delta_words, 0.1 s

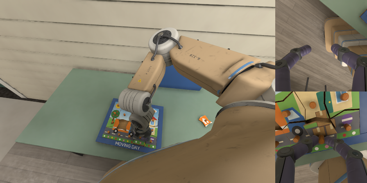R 14 562 157, 0 100 0, 88 0 -48, 8, tips 0 -12 146, 0 12 147. L -401 300 29, 1 100 0, 87 -1 48, 35, tips 0 26 146, 0 -26 146. Base. Head -31 52. Camera 627, 0 78 62, 100 0 0

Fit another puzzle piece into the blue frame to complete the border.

R down 6 away 1 tipaway 0 close 8t500505498i500492497 L right 0 open 1t500501500i500500500 B500500500
